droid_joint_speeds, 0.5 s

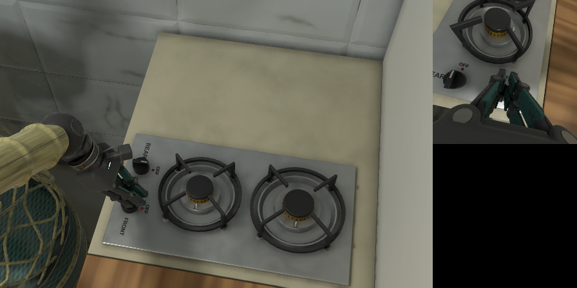R joints 133 31 44 136 67 54 105, 604 -81 49, 50 3 -87, 6 -100 0, 9. Torso joints 525. Camera 923 -630 1156, -14 54 -83, 97 24 0

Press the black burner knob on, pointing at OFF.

[-0.04, -0.01, -0.01, -0.02, -0.05, 0.00, 0.03, 1.00, -0.001]
